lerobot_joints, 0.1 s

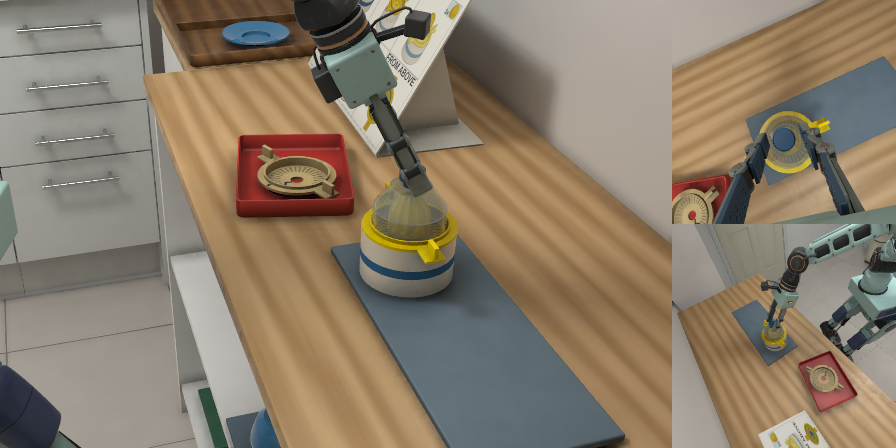R joints -62 36 -68 104 -125 -42 -38, 611 113 1025, 46 6 -89, 16 -99 1, 49. Torso joints 335. Camera 529 -868 1526, -1 86 -51, 100 2 2
{"j1.pos": -61.8, "j2.pos": 36.2, "j3.pos": -67.9, "j4.pos": 104.0, "j5.pos": -125.5, "j6.pos": -42.2, "j7.pos": -38.5, "grip.pos": 36, "t1.pos": 335.0}

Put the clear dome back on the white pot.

{"j1.pos": -61.9, "j2.pos": 36.0, "j3.pos": -68.0, "j4.pos": 104.0, "j5.pos": -125.6, "j6.pos": -42.3, "j7.pos": -38.4, "grip.pos": 39, "t1.pos": 335.1}
